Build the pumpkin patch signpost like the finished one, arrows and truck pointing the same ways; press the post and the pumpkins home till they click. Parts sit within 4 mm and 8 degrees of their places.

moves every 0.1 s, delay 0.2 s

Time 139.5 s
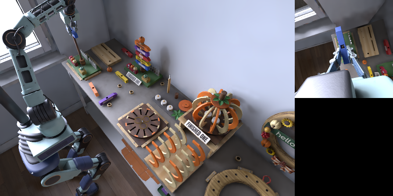C551 R371682542476592530578499563021e340634449

R500505500e496503502
R500504500e498502501
R500502500
hold
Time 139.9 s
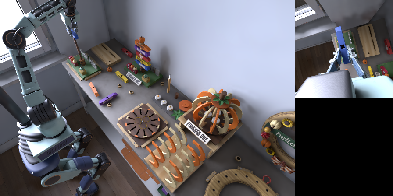C551 R372684542476592530578500563021e339635450

R500500500
hold
R500502500
R500509500
R500519500
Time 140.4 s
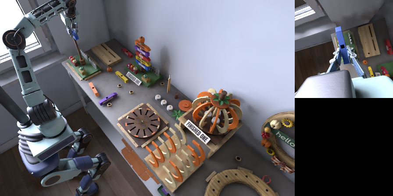C551 R372685542476592530578500563021e339635450

R500530500
R500538500e489508504
R500542501e489511506
R500544501e491511507
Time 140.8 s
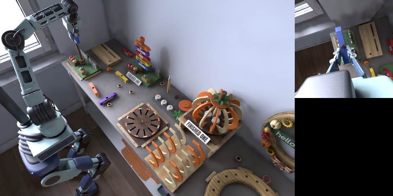C551 R372695541476592530578500563021e337636450

R500543500e492511507
R500543500e493512508
R500545501e493513509
R500543501e495514510
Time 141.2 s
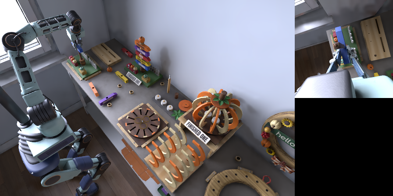C551 R372713541476592530578500563021e333640453

R500538501e496513509
R500533501e497512508
R500524501
R500515501
